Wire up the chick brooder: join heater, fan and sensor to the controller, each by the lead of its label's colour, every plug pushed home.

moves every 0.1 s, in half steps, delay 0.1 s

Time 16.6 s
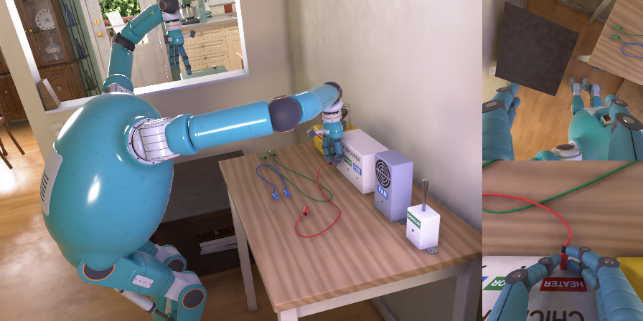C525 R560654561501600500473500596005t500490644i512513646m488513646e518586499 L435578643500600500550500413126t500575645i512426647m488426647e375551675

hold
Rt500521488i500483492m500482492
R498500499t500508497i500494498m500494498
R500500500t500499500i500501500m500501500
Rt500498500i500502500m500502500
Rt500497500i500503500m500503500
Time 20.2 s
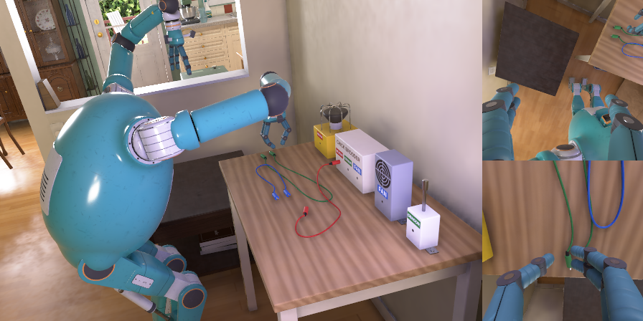C525 R513651607500600500407500465024t500479645i512520646m488520646e512587534 L435578643500600500550500413126t500575645i512426647m488426647e375551675

R487510520500488500500
hold
hold
R501500498
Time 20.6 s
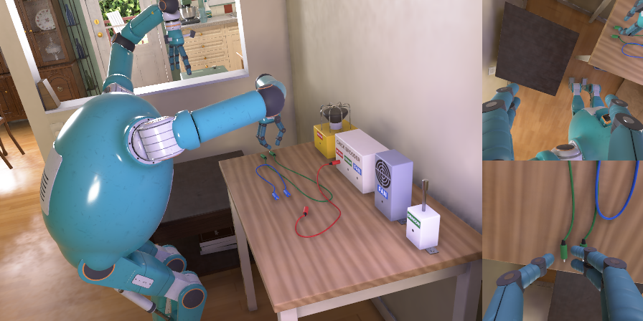C525 R511653611500600499410500457024t500479645i512520646m488520646e511588537 L435578643500600500550500413126t500575645i512426647m488426647e375551675

hold
hold
R497520501505500503500t500503499i500499500m500499500
R497538501510500503500t500511496i500493498m500493498
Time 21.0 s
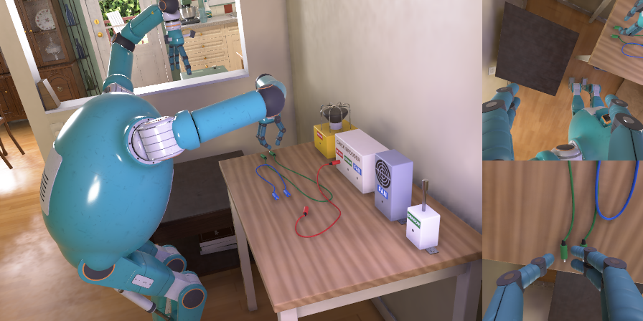C525 R511654611499600501410500457024t500479645i512520646m488520646e511589536 L435578643500600500550500413126t500575645i512426647m488426647e375551675

R498540499t500504499i500498500m500498500
R498532499t500511496i500491497m500491497
R497518501t500499501i500500501m500500501
Rt500495502i500502501m500502501
